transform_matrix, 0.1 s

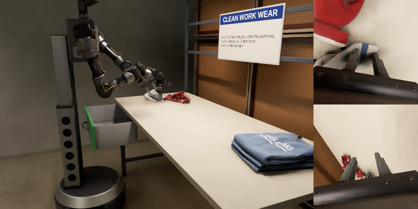R 515 -75 985, 53 19 -82, -83 -10 -55, 44. L 629 243 840, 1 1 -100, -38 -93 -1, 34. Base. Camera 261 -1898 1340, 15 96 -24, 99 -16 -1
right matrix: 0.187 -0.826 0.531 0.515 -0.976 -0.096 0.193 -0.075 -0.109 -0.555 -0.825 0.985; gripper: 0.044
left matrix: 0.926 -0.378 0.009 0.629 -0.378 -0.926 0.010 0.243 0.005 -0.013 -1.000 0.840; gripper: 0.034
base: 0.000 0.000 0.000

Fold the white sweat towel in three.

left matrix: 0.926 -0.378 0.009 0.629 -0.378 -0.926 0.010 0.243 0.005 -0.012 -1.000 0.837
